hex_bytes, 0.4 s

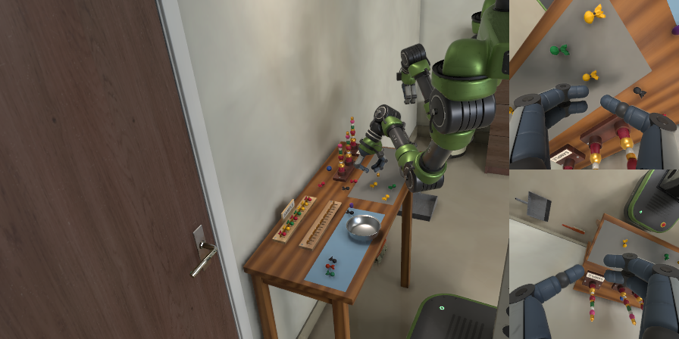R 529 851 1829, 0 100 -1, -4 -1 -100, 25, tips 0 -21 129, 12 20 131, -12 20 130. L 316 1011 1569, 0 100 0, -97 0 -24, 15, tips 0 17 129, 12 -15 130, -12 -15 130. Base. Camera 1880, -8 51 86, 99 15 0

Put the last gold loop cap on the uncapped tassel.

800800800800800800CE480080080080080080080080080065865790580F82480FE1F800800800800800800800800800800800800
